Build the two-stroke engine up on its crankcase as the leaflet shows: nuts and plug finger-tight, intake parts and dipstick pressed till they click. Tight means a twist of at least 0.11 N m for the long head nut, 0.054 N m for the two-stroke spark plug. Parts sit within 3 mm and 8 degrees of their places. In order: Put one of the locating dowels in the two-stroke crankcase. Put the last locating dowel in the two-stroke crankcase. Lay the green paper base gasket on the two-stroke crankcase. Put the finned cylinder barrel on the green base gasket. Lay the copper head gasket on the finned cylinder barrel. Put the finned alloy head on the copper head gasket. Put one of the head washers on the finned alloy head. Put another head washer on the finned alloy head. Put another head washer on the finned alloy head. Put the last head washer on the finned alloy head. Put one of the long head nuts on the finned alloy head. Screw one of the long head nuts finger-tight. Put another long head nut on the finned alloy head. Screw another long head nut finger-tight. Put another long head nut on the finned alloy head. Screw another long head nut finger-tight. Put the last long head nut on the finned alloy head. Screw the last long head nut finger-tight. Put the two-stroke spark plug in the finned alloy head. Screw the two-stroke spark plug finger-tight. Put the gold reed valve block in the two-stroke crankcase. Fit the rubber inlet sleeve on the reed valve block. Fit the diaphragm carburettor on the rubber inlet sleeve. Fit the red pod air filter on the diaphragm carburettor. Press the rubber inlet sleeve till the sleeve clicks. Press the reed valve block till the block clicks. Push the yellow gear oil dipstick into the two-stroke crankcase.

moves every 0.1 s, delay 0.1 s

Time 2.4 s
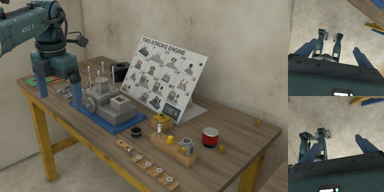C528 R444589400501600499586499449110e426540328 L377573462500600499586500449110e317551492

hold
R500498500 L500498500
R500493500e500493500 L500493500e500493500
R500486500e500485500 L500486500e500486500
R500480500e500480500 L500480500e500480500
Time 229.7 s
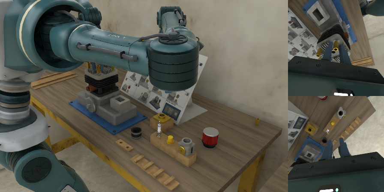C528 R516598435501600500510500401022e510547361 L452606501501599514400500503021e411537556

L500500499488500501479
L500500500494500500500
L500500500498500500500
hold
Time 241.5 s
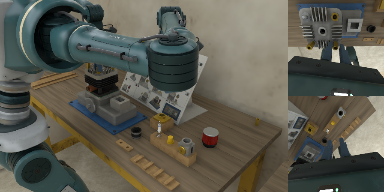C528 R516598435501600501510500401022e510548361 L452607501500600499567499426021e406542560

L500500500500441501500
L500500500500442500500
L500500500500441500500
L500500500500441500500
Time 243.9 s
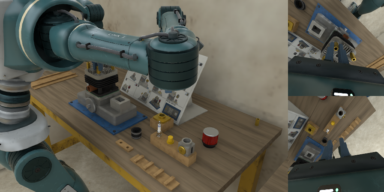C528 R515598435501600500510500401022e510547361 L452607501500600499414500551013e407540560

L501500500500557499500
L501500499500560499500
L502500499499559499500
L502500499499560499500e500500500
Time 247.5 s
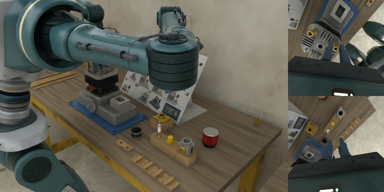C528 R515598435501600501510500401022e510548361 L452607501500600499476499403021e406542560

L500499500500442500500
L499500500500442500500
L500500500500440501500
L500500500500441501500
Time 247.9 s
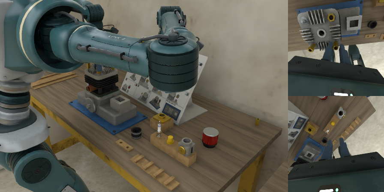C528 R516598435501600500510500401022e510548361 L452607501500600499559499419021e406543560

L500500500500441500500
L500500500500442500500
L500500500500442501500e501496499
L500500500500441501500
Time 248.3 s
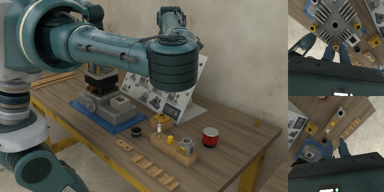C528 R516598435501600500510500401022e510548361 L452607501500600499600500493021e406542560

L500500500501441500500
L500501500500442500500
L500500500500441500500
L500500500500442501500
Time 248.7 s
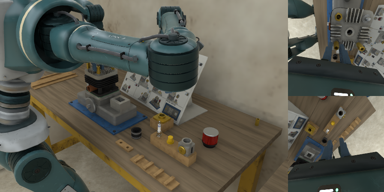C528 R516598435501600500510500401022e510548361 L452607501500600499569501572021e406542560

L500500500500441501500
L500500500500441500500e501496498
L500500500501441500500
L500500499500442501500
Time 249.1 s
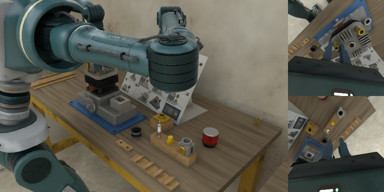C528 R516598435501600500510500401022e510548361 L452607501500600499489501599021e407541559

L500500500500442501500
L500500501500442500500
L500500500501443500500
L500500500500452500500
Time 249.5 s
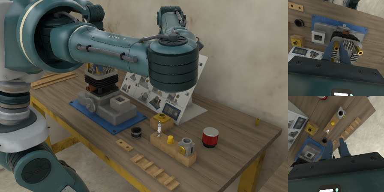C528 R516598435501600500510500401022e510548361 L452607501500600499418501557021e407541560

L500500500500466501479
L500500500500482501500
hold
hold
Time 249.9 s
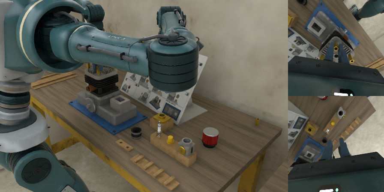C528 R515598435501600500510500401022e510548361 L452607501499600499404500527013e407541560

L501500500500502499500
L501500500500512499500
L501500500500526500500
L501500500500541499500e501497499
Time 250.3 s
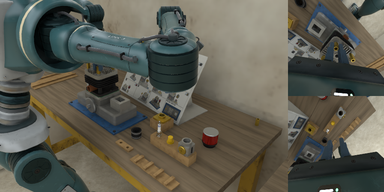C528 R515598435501600500510500401022e510548361 L452607501500600499410500545013e407541560

L501500499500552499500
L501500499500558499500
L502500499499559499500
L502500499499560499500
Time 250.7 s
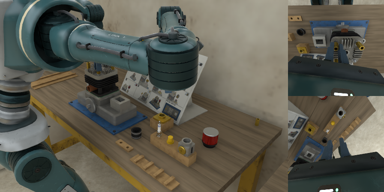C528 R515598435501600500510500401022e510547361 L451607501499600500470500595013e407541560

L502500499499560499500
L502500498499560499500e500499500
L502500498499559499500
L502500498499559499500
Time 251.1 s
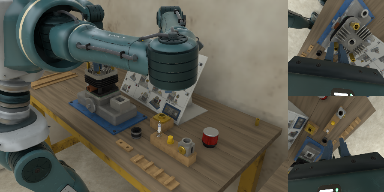C528 R515598435501600500510500401022e510548361 L451607501499600500554500584013e407541559

L502500498498560499500
L502500497498560499500
L501500497499559500500e500501501
L501500497499559500500
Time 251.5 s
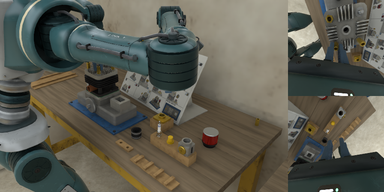C528 R516598436501600500510500401022e510547361 L452607501500600500600500502013e407542560

L501500497499559500500
L501500497499560500500e500499500
L500500497498560500500
L500500497499560500500
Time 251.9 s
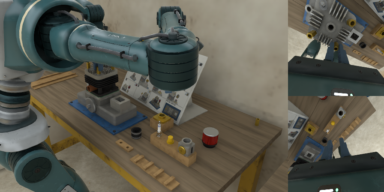C528 R516598435501600500510500401022e510548361 L452607501500600500573500432013e407542560

L500500497499559500500
L500500497499559500500e500501501
L500500498499559500500
L499500498499560500500
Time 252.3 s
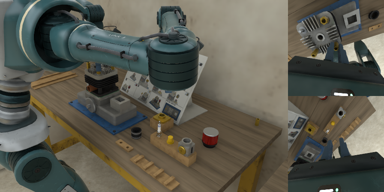C528 R516598435501600500510500401022e510547361 L452607501500600500495500400013e407543560

L499500498499558500500
L499500498499547500500
L500500499499535500500e500497499
L500500499499519500500
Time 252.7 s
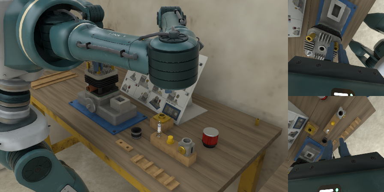C528 R515598435501600500510500401022e510547361 L452607501500600500432500426013e407543560

hold
hold
hold
L500500499500500500514
L500500499499500500508
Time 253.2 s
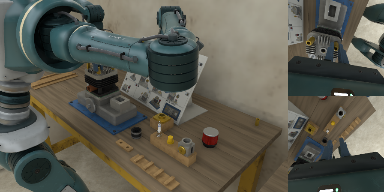C528 R516598435501600500510500401022e510548361 L452607501500600500428500430013e407542560

hold
L500500500500500500500
L500500500500498500500
L500500500500488500500
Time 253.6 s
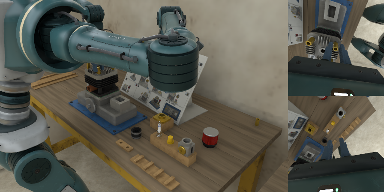C528 R516598435501600500510500401022e510548361 L452607501500600499428500430021e407542560

L500500500500475500500
L500500501500459501500
L500500500500448501500
L500500500500442500500
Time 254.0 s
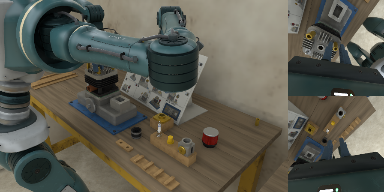C528 R516598435501600500510500401022e510548361 L452607501500600499466499406021e407543560

L500500500500441500500
L500500500500442501500
L500500500500441501500
L500500500500441501500e501495499
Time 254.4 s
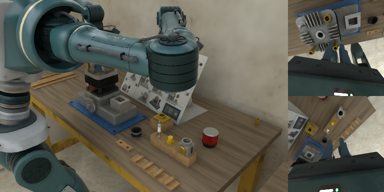C528 R516598435501600500510500401022e510548361 L452607501500600499550499413021e407543560

L500500500500441500500
L500500500501441500500
L499500500500441501500
L500500500500442500500
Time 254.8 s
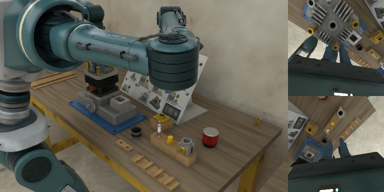C528 R516598435501600500510500401022e510547361 L452607501500600500598500483021e407542560

L500500500500441500500
L500500500500441500500
L500500500500441501500
L500500500500441501500e500497500
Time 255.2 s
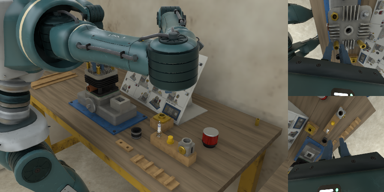C528 R516598435501600500510500401022e510547361 L452607501500600499577500564021e407543560

L500500500500441500500
L500500500501441500500
L500500500500441501500
L500500500500441501500
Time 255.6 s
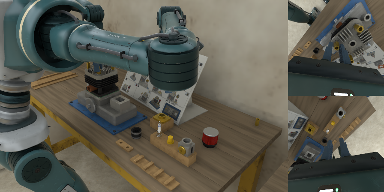C528 R516598435501600500510500401022e510547361 L452607501500600499500501600021e407542560

L500500500500441500500
L500500500501441500500e501495499
L500500500500443500500
L500500500500453501500
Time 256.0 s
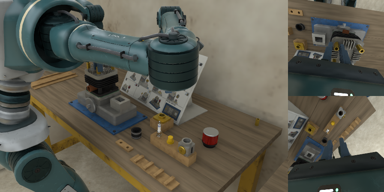C528 R516598435501600500510500401022e510547361 L452607501500600499423501564021e407541560

L500500500500467501479
L500500500500481500500
hold
hold
